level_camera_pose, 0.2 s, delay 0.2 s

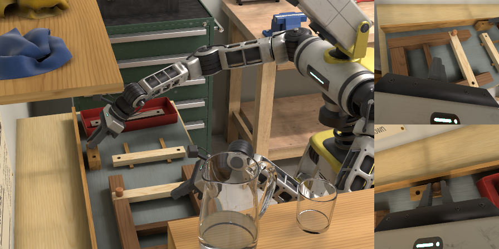R -299 979 1486, -67 72 -17, -25 0 97, 21. L -26 906 1139, -73 67 15, 20 0 98, 0. Base. Camera 1910, 0 52 85, 100 0 0
R425745622433572483475500597021 L494727535427567515520500598000 B500500500

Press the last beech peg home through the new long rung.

R425739621433572483475500597000
